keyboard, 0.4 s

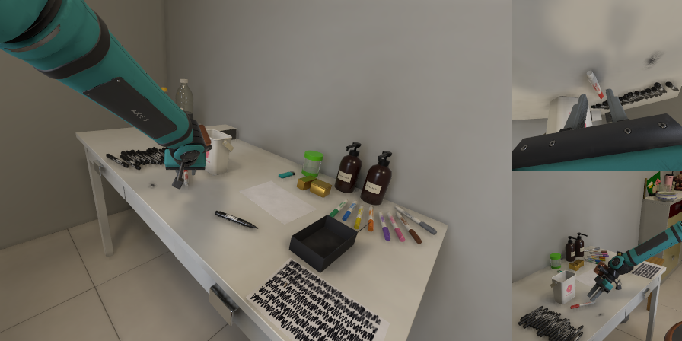R -191 342 713, -17 71 68, -97 0 -25, 34. Camera 387, 4 40 91, 99 -11 0

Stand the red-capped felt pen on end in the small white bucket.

> a1 r2
